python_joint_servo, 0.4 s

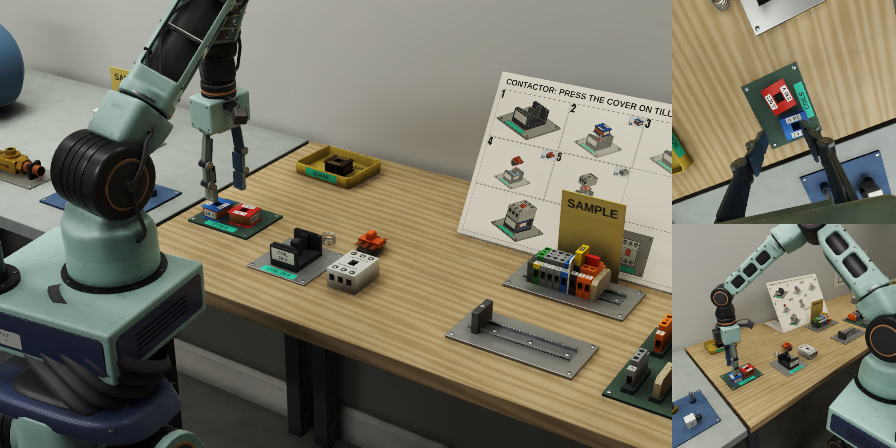R joints 15 46 42 99 -39 49 -30, 529 138 842, 2 1 -100, -96 28 -2, 57. Torso joints 318. Base. Camera -1058 -928 1713, 79 42 -45, 46 -89 -2
arm.servo_j([0.257, 0.799, 0.726, 1.730, -0.677, 0.855, -0.519])
arm.gripper.move(0.057)
torso.move(0.318)
base.move(0.000, 0.000, 0.000)

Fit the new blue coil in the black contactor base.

arm.servo_j([0.253, 0.801, 0.746, 1.759, -0.694, 0.868, -0.571])
